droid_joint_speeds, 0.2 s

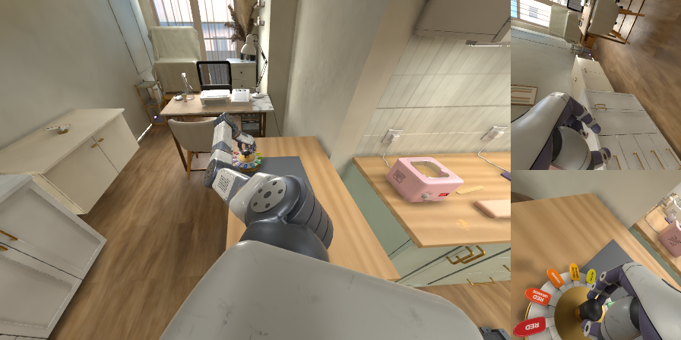R joints 52 33 64 48 -70 -88 75, 344 -790 90, 1 0 -100, -82 -57 0, 25, tips 14 26 125, 24 66 125, 6 66 125, -10 42 57, -22 42 52. L joints 93 93 -80 125 99 -49 -48, 480 339 324, 55 15 -82, -35 93 -6, 12, tips 15 -28 125, 16 -66 126, 7 -43 74, -10 -40 66, -22 -39 59. Torso joints 782. Base. Head -73 42. Camera 75 -80 640, 22 -71 -67, -96 -29 0

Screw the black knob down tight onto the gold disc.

[0.35, 0.39, -0.06, -0.94, -0.19, -0.32, 1.07, 0.89, -0.008, -0.027, 0.008, 0.001, 0.010, 0.004, 0.000, 0.014, 0.004, 0.000, 0.000, 0.000, 0.000, 0.000, 0.000, 0.00, 0.00, 0.00, 0.00, 0.00, 0.00, 0.00, 0.88, 0.000, 0.000, 0.000, 0.000, 0.000, 0.000, 0.000, 0.000, 0.000, 0.000, 0.000, 0.000, 0.000, 0.000, 0.000, -0.001, 0.000, 0.000, 0.00, 0.00, 0.00]
